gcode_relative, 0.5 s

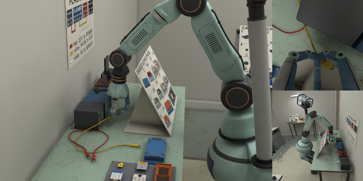R 429 -51 849, 7 0 -100, -8 -100 0, 0, tips 0 -6 132, 6 3 132, -6 3 131. Base. Camera 179 1260 1472, 12 -93 -36, -99 -14 2

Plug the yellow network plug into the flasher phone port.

G91 G1 X-11.6 Y-67.2 Z-2.8 A-1.8 B3.2 C29.6 S10.1
M100 (thumb) 0.0 4.3 -4.2
M100 (index) -5.2 -2.8 -6.2
M100 (middle) 5.1 -2.8 -6.2
